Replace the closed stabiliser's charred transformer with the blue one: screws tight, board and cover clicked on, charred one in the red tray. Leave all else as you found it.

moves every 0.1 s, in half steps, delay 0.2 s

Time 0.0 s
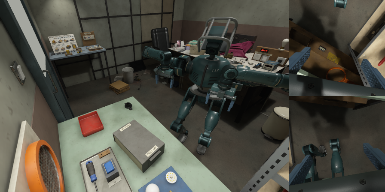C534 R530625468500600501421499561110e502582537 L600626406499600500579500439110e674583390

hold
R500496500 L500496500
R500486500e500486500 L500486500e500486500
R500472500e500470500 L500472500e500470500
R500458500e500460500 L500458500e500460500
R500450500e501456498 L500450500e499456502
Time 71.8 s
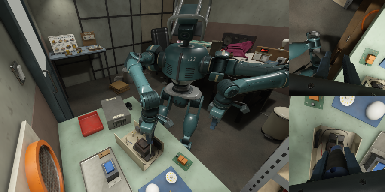C534 R500629350500600500467500406032e482562422 L578626367500600500432500426025e652563377

R499506504498386499500
R499506502499384502500
R499504502499382502500
R498504501498382499500
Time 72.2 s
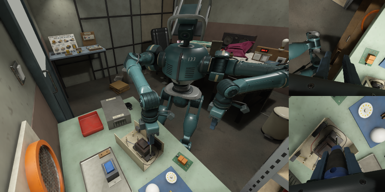C534 R500629351500600500541500409032e480563423 L578626367500600500432500426025e652563377

R498504501498380499500
R498504501498380499500
R498504501498380501500
R498504499498380499500
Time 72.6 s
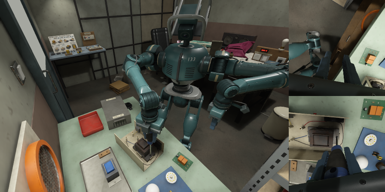C534 R499629351500600500596500473032e478565423 L578626367500600500432500426025e652563377

R498504499500382500500
R498504499500382500500
R498504499498382499500
R498504499498380499500
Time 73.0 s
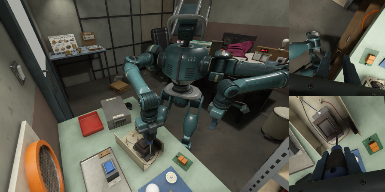C534 R499629351500600500582500557032e478567423 L578626367500600500432500426025e652563377

R499504498500382500500e502506501
R499504498500382500500
R501504498500382500500
R501504498498380499500
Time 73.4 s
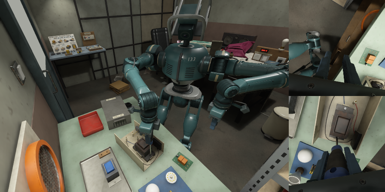C534 R499629351500600500509500600032e478569423 L578626367500600500432500426025e652563377

R501504498498380499500
R501504498500382500500
R502504499499382502500
R502504501499390502500
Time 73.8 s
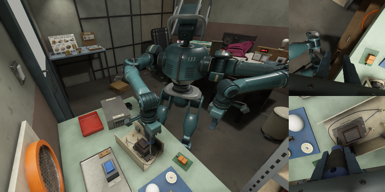C534 R499629350500600500429500570032e478570422 L578626367500600500432500426025e652563377

R500496500500430500500
R499490502500482500500
R499488502500544500500
R499494502502592501500e504486501
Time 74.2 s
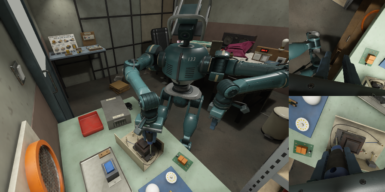C534 R499628350500600500404500527032e478571422 L578626367500600501432500426025e652563377

R498500501502612499500
R500500500501616498500
R499498502500618500500
R499498502502616501500
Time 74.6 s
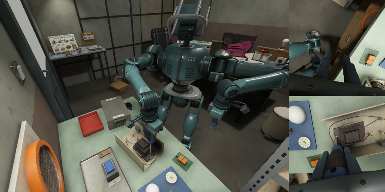C534 R499627350500600500450500586032e478569422 L578626367500600501432500426025e652563377

R499500502502616501500
R501500502500618500500
R501500502500616500500
R501498502501618498500
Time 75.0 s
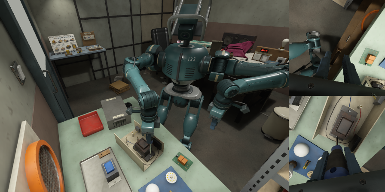C534 R499627351500600500533500594032e478567423 L578626367500600501432500426025e652563377

R502500501501618498500
R502500501502618501500
R502500501502616501500e508484500
R502498501500616500500
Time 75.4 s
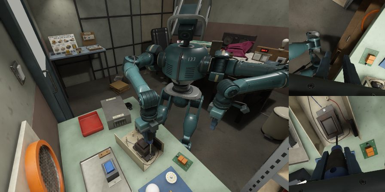C534 R499627351500600500594500534032e478566423 L578626367500600500432500426025e652563377

R502498499500616500500
R502500499502618499500
R502500499502618499500
R502500499500616500500
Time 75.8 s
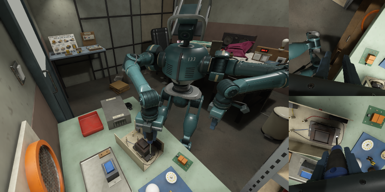C534 R500627351500600500586500449032e479563423 L578626367500600500432500426025e652563377

R501498498500616500500
R501498498502616501500
R501500498502618499500
R501502498500608500500
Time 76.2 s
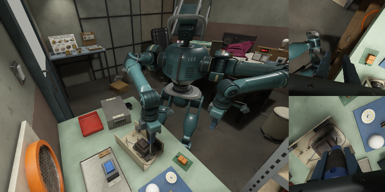C534 R500627351500600500517500401032e481562423 L578626367500600500432500426025e652563377

R498508499500568500500
R500514500500518500500
R500510500500456500500
R499504502500408500500
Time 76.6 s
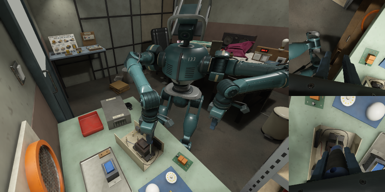C534 R500629351500600500467500406032e481561422 L578626367500600500432500426025e652563377

R499504502500384500500
R499504502498380499500
R499504504498380499500e491504502
R499504502498380499500
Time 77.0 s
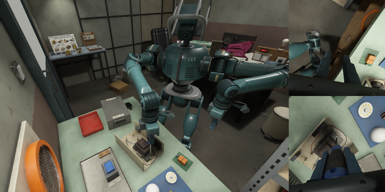C534 R500629351500600500541500409032e480563423 L578626367500600500432500426025e652563377

R499504502499380502500
R498504501500382500500
R498504501498380499500
R498504501498382499500
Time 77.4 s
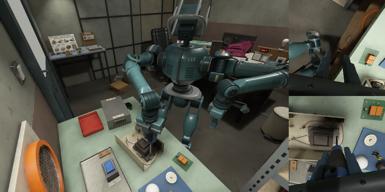C534 R500629351500600500596500473032e479565423 L578626367500600500432500426025e652563377

R498504499500380500500
R498504499500380500500
R498504499498382499500
R498504499498380499500
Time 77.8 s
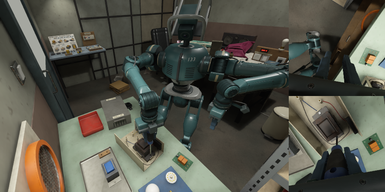C534 R499629351500600500582500557032e478567423 L578626367500600500432500426025e652563377

R499504498500380500500
R499504498499380502500e505504495
R501504498499380502500
R501504498500382500500
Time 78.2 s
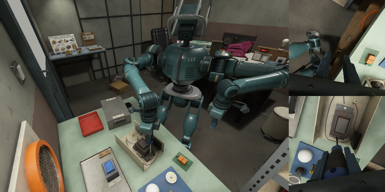C534 R499629351500600500509500600032e478568423 L578626367500600500432500426025e652563377

R501504498500382500500
R501504498498380499500
R500504500498380499500
R500504500499390502500
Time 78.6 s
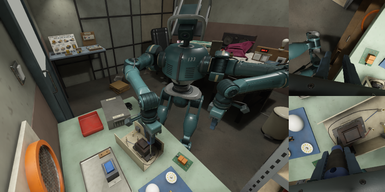C534 R499629350500600500429500571032e478570422 L578626367500600500432500426025e652563377

R500504500499430502500
hold
R500504500
hold
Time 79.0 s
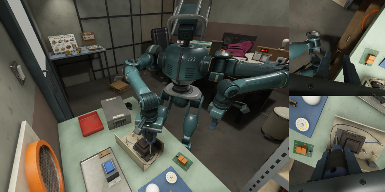C534 R499629350500600500403500526032e478571422 L578626367500600500432500426025e652563377

R500502500
R500494500500498500500
R500476500
R500434500
R499402502500504500500
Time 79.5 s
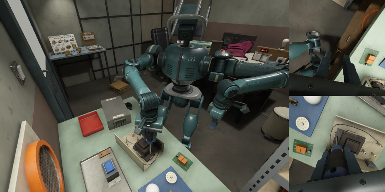C534 R499627350500600500403500525032e478570422 L578626367500600501432500426025e652563377

R497408505500528500500
R494438509502556501500
R489470512502582499500
R488490513502602499500e484480512
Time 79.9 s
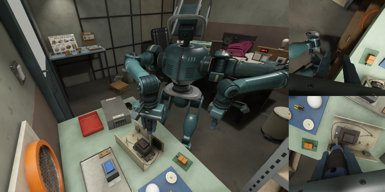C534 R498609351500600500411500545032e479561423 L578626367500600500432500426025e652563377

R488500515502610501500
R488498513500610500500
R488500515501610498500
R486500515501610498500
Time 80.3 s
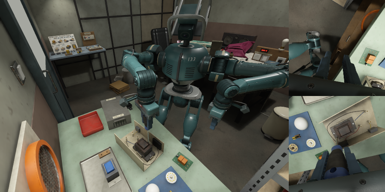C534 R496608354500600500468500595032e475558426 L578626367500600501432500426025e652563377

R486500515502610501500
R488498513502610501500
R490500514502608499500
R488500515501610498500
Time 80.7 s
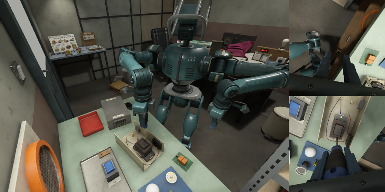C534 R493608357500600500548500588032e471555429 L578626367500600501432500426025e652563377

R486498515500610500500e485480517
R486498515502610501500e490478516
R488500513502610501500e492480514
R488500513502610501500e492484514
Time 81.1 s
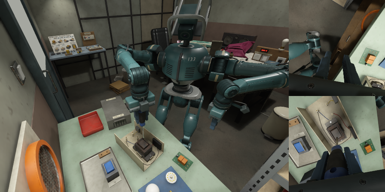C534 R490608361500600500597500525032e468552433 L578626367500600500432500426025e652563377

R488500515501612498500e492480516
R488498515500608500500
R486498515500608500500
R486500515502610499500
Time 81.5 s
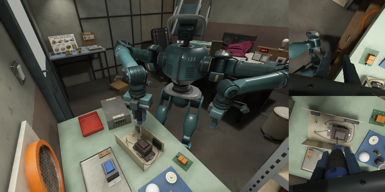C534 R487608364500600499584500446032e466548436 L578626367500600501432500426025e652563377

R488500513502612499500
R488502513502608501500
R488512513500600500500
R491528510500584500500
